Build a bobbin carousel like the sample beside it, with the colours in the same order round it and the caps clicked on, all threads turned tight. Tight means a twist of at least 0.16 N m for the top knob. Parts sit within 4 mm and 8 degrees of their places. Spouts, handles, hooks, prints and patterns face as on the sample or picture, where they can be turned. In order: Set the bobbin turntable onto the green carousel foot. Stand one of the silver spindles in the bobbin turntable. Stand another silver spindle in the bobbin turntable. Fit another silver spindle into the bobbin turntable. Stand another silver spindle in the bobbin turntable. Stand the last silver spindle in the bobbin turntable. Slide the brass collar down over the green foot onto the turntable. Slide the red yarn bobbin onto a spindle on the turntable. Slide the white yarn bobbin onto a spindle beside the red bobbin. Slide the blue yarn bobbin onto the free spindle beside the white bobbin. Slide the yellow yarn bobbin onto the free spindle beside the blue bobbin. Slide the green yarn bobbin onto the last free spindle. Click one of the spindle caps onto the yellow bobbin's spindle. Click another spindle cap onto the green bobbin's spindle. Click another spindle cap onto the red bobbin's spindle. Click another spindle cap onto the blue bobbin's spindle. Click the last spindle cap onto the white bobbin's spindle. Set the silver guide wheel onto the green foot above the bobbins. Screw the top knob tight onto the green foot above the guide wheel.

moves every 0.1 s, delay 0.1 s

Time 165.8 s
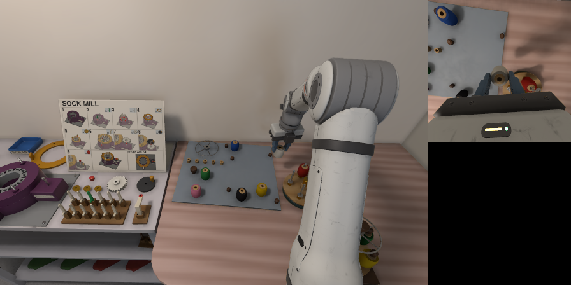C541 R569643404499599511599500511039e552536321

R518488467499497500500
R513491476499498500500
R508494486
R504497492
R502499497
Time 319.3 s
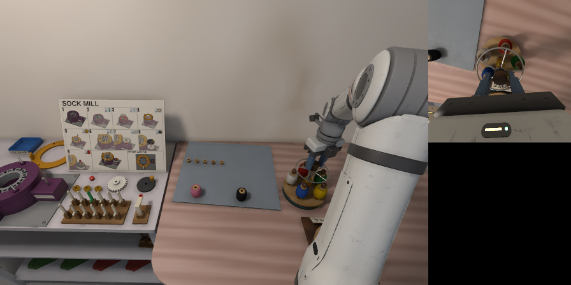C541 R591639379500600500593500536039e559530308

R500500500500445500500
R500500500500445500500
R500500500500445500500
R500500500500444500500
R500500500500444500500
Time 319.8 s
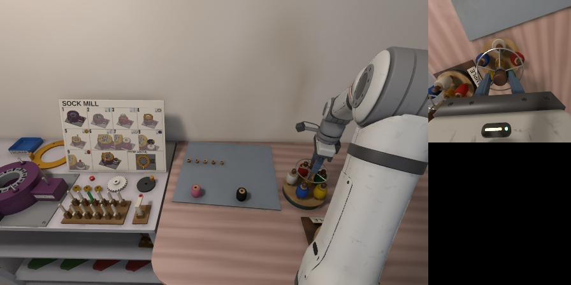C541 R591639379500600500521500598039e559530308

R500499500500445500500
R500499500500445500500
R500500500500445500500
R500500500500449500500
R500500499500467500500
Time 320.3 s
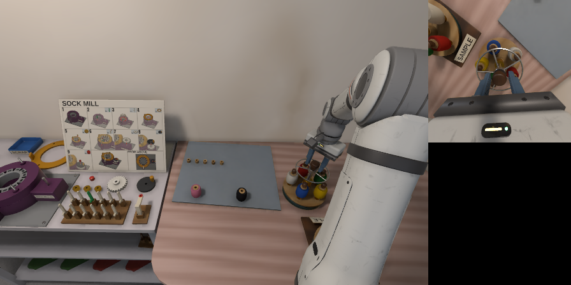C541 R591639379500600500430500571039e559530308

R500500499500487500500
hold
R500500500
R500499500500500500487
hold
R500500500
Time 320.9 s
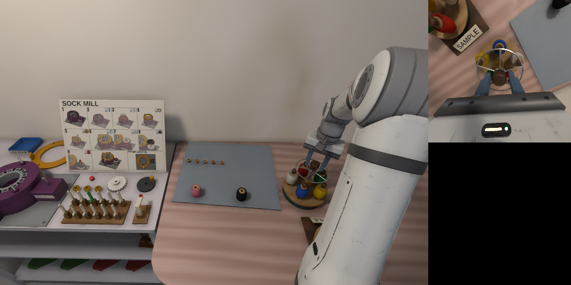C541 R591639379500600500417500555035e559530308

hold
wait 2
R500500500500522500500
R500500500500544500500
R500500500500555500500
R500500500500557500500
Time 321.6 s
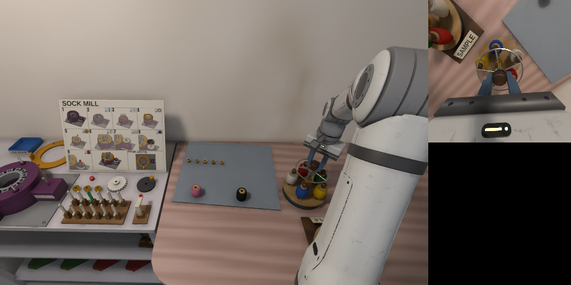C541 R591639379500600500436500577030e559530308

R500500500500557500500
R500500500500557500500
R500500499500557500500
R500500499500557500500
R501500499500557500500
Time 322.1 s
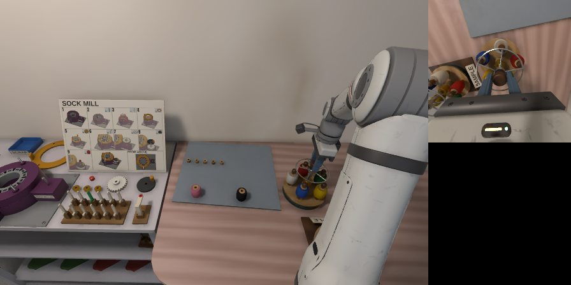C541 R591639379500600500529500596030e559530308

R500500498500556500500
R500500498499557500500
R499500499499557500500
R499500499499557500500
R499500499500557500500
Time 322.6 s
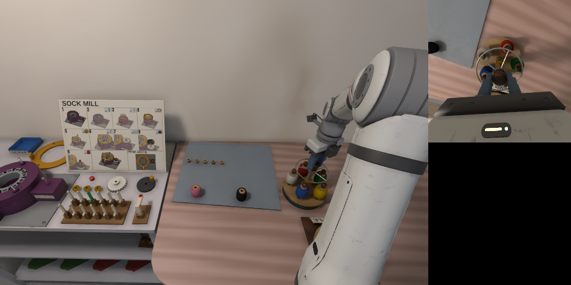C541 R591639379500600500596500528030e559530308

R499500499500557500500
R499500499500556500500
R499500500500556500500
R499500500500557500500
R499500500501557500500
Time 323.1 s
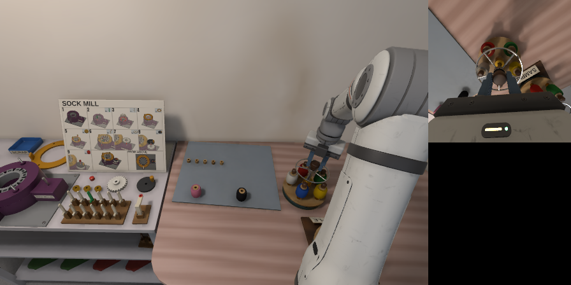C541 R591639379500600500577500436030e559530308

R500500500501557500500
R500500500500557500500
R501500500500557500500
R500500499500557500500
R500500499500557500500
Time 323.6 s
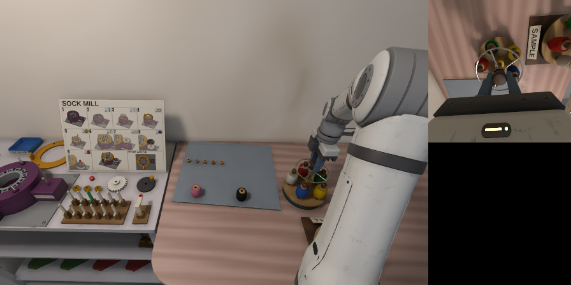C541 R591639379500600500488500401030e559530308

R501500499500557499500
R501500498500556499500
R499500499500556500500
R499500499500557500500
R499500499500557500500
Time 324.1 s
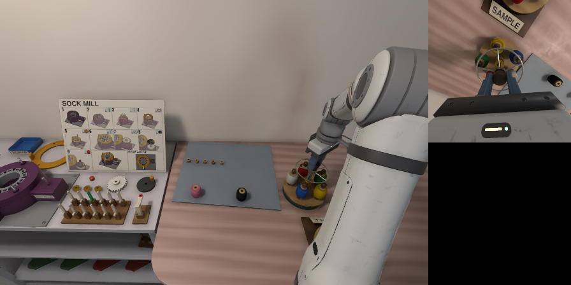C541 R591639379500600500410500455030e559530308

R499500498500553500500
R499500499500535500500
hold
hold
R499500499
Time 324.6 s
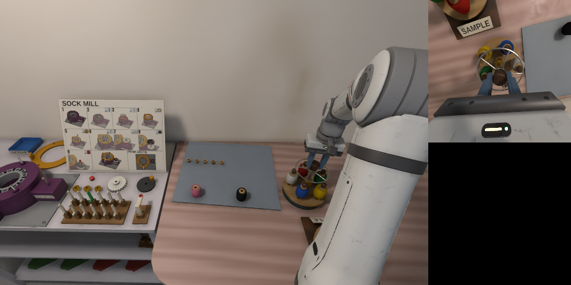C541 R591639379501600500403501523029e559530308

R499500499500501501513
hold
hold
hold
hold
hold
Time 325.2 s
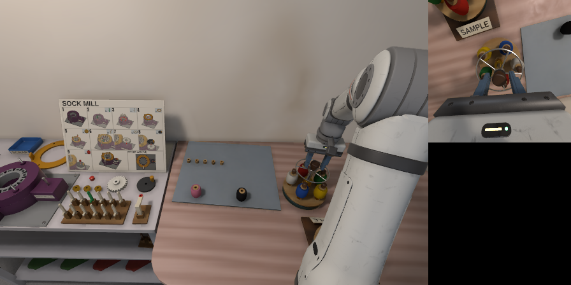C541 R591639379500600500403500524042e559530308

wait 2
R500493500500500500538
R499484501
R494470503500498500500
R488463505499494500500
R478470510500488500500
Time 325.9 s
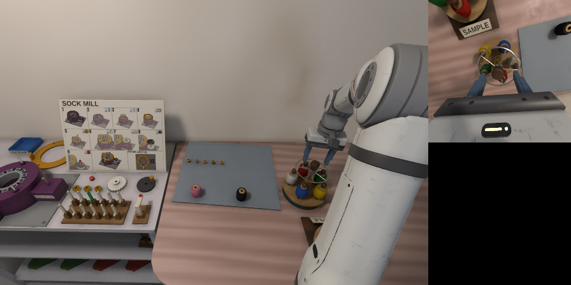C541 R589631380500600500403500523065e558528306

R470484513500484500500
R466495515500482500500
R467500514500481500500
R469502513500482500500
R472502512500485500500
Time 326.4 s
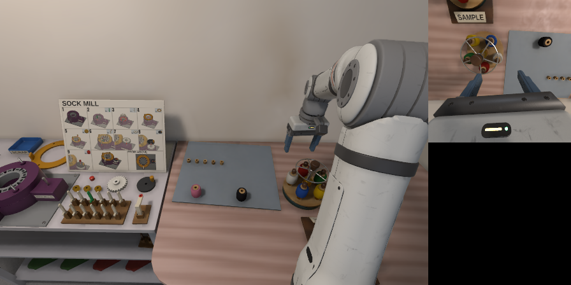C541 R574625386500600500400500493080e552527305

R479502509500489500500
R486501506500493500500
R493501503
hold
hold
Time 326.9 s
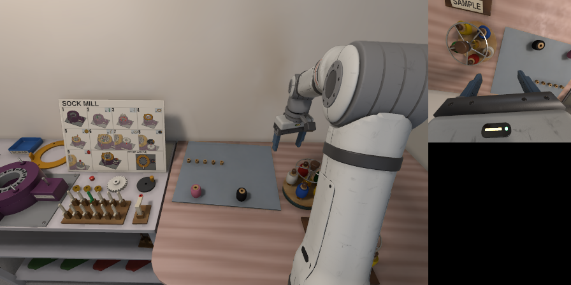C541 R566626390501600500402501478080e548528308

hold
hold
hold
hold
hold
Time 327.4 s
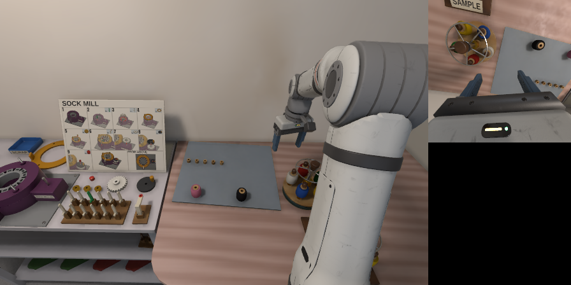C541 R566626390500600500402500479080e548528308

hold
hold
hold
hold
hold
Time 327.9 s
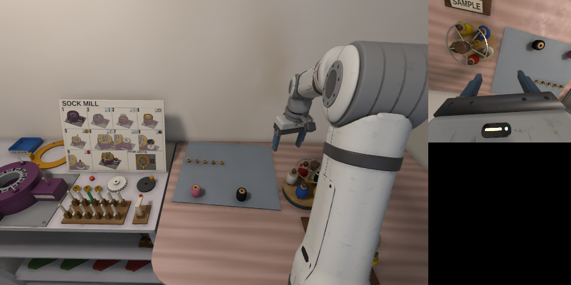C541 R566626390500600500402500479080e548528308

done
